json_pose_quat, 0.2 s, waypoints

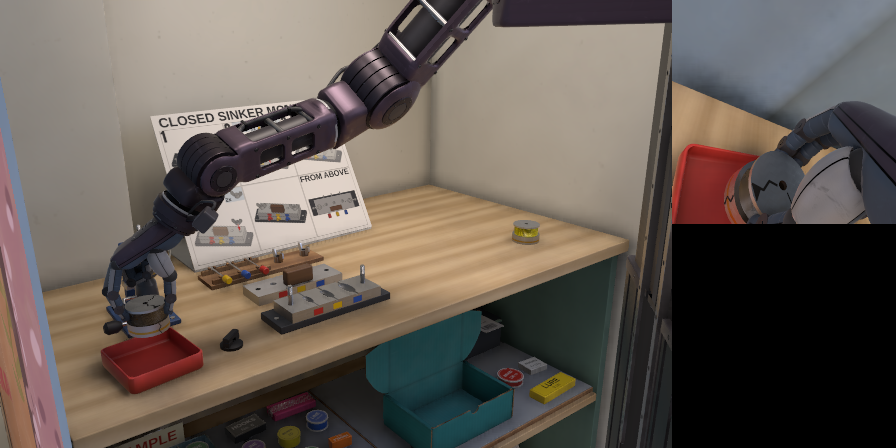R 537 36 84, 0 0 -100, 92 39 0, 37, tips 13 12 104, 20 62 105, 5 61 105, -9 36 47, -19 35 42. Base. Camera 127 683 422, 22 -93 -31, -97 -23 -3
{"arm": {"position": [0.537, 0.036, 0.084], "rotation": [0.001, 0.553, 0.833, 0.000], "gripper": 0.037, "thumb": [0.013, 0.012, 0.104], "index": [0.020, 0.062, 0.105], "middle": [0.005, 0.061, 0.105], "ring": [-0.009, 0.036, 0.047], "little": [-0.019, 0.035, 0.042]}, "base": [0.000, 0.000, 0.000]}

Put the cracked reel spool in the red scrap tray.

{"arm": {"position": [0.537, 0.036, 0.069], "gripper": 0.022, "thumb": [0.014, 0.034, 0.100], "index": [0.019, 0.049, 0.103], "middle": [0.005, 0.049, 0.101], "ring": [-0.009, 0.036, 0.046], "little": [-0.018, 0.035, 0.042]}}
